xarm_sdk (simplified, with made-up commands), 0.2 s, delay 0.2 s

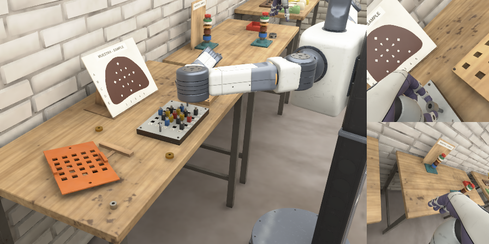R 398 -340 327, 0 0 -100, 88 -48 0, 96, tips 15 -12 123, 21 106 124, 4 106 125, -13 107 122, -28 104 102. L 532 188 73, 3 -1 -100, -100 -2 -3, 6, tips 15 -32 124, 15 -61 125, 7 -45 63, -10 -42 56, -22 -42 51. Base. Camera -302 1290 726, 53 -69 -49, -79 -61 0
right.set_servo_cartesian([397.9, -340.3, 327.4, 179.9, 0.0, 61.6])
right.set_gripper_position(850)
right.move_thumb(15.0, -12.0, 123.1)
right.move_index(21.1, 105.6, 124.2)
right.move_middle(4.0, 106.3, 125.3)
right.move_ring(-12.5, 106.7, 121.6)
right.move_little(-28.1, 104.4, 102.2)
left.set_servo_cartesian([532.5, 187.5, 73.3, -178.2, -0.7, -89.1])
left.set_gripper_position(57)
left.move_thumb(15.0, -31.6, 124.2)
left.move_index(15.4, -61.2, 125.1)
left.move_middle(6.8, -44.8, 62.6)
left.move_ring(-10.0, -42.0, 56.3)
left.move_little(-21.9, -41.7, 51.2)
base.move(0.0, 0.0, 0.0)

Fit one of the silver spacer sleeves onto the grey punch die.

right.set_servo_cartesian([397.6, -340.4, 327.5, 179.9, -0.1, 61.6])
left.set_servo_cartesian([532.9, 186.9, 65.5, -178.2, -0.7, -89.1])
left.set_gripper_position(0)
left.move_thumb(15.4, -41.1, 121.2)
left.move_index(16.8, -52.5, 122.4)
left.move_middle(6.7, -44.9, 62.7)
left.move_ring(-10.5, -41.5, 56.9)
left.move_little(-21.5, -41.7, 51.0)
